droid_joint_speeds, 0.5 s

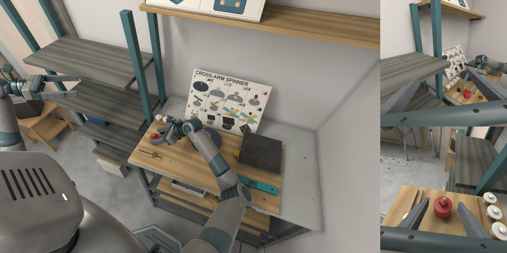R joints 53 10 -57 96 -101 70 -31, 547 189 65, -11 76 -64, 99 15 0, 74. L joints 1 52 58 117 -68 85 -15, 450 498 343, 74 -64 -20, -63 -76 13, 128. Torso joints 695. Camera 119 -234 851, 56 29 -77, 48 -88 2

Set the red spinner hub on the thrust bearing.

[-0.07, -0.01, 0.01, -0.04, -0.04, -0.02, -0.06, 0.42, 0.00, 0.00, 0.00, 0.00, 0.00, 0.00, 0.00, 0.00, 0.001]
